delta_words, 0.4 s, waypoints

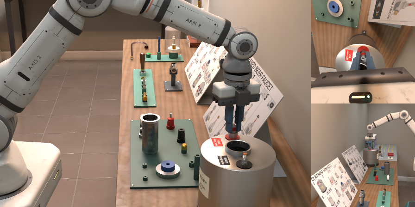R 204 533 1063, 0 100 -1, 95 0 31, 14. Camera 1556, 0 40 91, 100 -1 0

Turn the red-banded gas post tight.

R right 0 cw 49 close 6
